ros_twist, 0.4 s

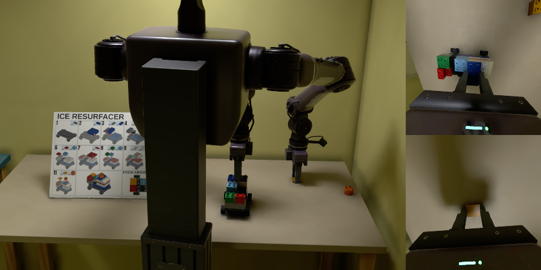R 533 -274 13, 0 0 -100, -97 -25 0, 31. L 304 -91 114, 0 0 -100, 100 7 0, 25. Base. Camera -1221 -322 852, 91 21 -36, 22 -97 0

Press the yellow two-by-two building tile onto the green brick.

right_twist: {linear: {x: 0.001, y: -0.001, z: -0.002}, angular: {x: 0.00, y: 0.00, z: 0.00}}
right_gripper: {position: 0.018}
left_twist: {linear: {x: 0.001, y: -0.001, z: 0.024}, angular: {x: 0.00, y: 0.00, z: 0.00}}
left_gripper: {position: 0.000}
cmd_vel: {linear: {x: 0.000, y: 0.000}, angular: {z: 0.000}}
